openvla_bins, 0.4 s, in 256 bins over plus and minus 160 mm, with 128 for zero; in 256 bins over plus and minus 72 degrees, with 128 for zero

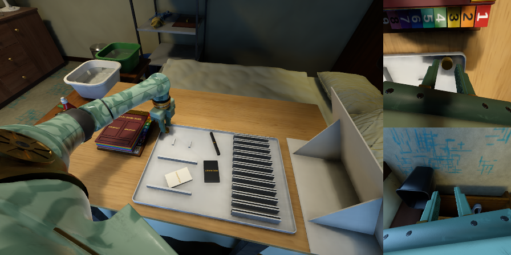R 314 915 375, 38 76 52, 4 -58 81, 30. L -112 -4 764, 1 70 71, 44 -64 63, 32. Base. Head 39 46. Camera 1361, 0 -70 -72

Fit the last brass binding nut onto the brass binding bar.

128 128 128 128 128 128 69 128 134 133 128 128 128 0 128 128 128 128 128
